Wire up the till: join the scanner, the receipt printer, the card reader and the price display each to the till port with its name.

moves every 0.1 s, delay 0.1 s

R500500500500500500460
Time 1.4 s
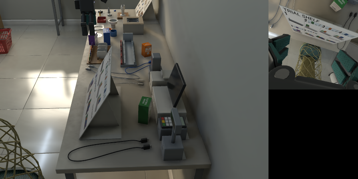C536 R452607511500600500504500400112e362490457

R506503499500494502460e519503486
R517507497501486505460e544510470
R529511494502478508460e558519465
R537514493503472510482
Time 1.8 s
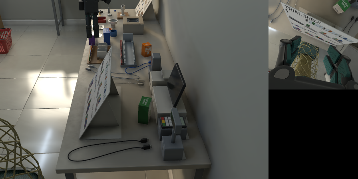C536 R457609510495600500519501402065e371492450

R538516494505469510500
R537516495506468509500
R537516494507468508500e552538483
R538516493509469508500e548541485
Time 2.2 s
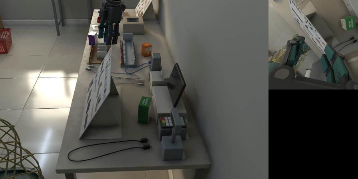C536 R471615508481598502556512418055e398506437

R531518495510469508500
R519521496510469509500
R506523498510470510500
R495526499510470511500
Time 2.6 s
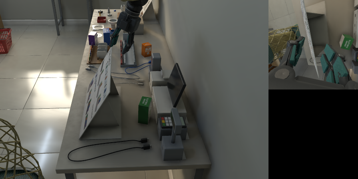C536 R485624505465593503586534462055e418524430

R490525500509473510500
R492520500507479508500
R495512500504487505500
R497505500502494502500
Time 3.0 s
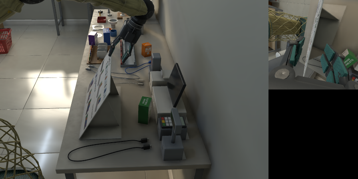C536 R482634505452588499588548499055e428538427

hold
hold
R499501500
R495508500
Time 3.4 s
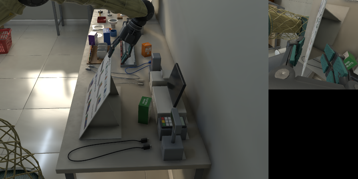C536 R481635505451587499587549502055e429540427

R490515500
R487521500500501501500
R486523500
R487522500
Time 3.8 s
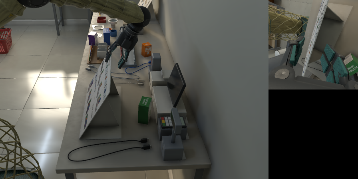C536 R477642505450587499587550502055e430541426

R488519500
R489517500
R491515500e503505497
R495509500
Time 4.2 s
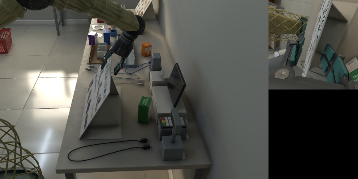C536 R472650504450587499587550502055e430542425

hold
hold
R500500500500500499460
R500500500500500500460
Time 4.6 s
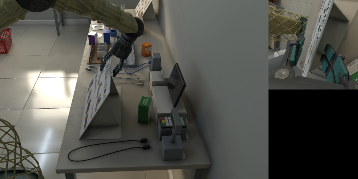C536 R471652504450587499587550502055e431543425

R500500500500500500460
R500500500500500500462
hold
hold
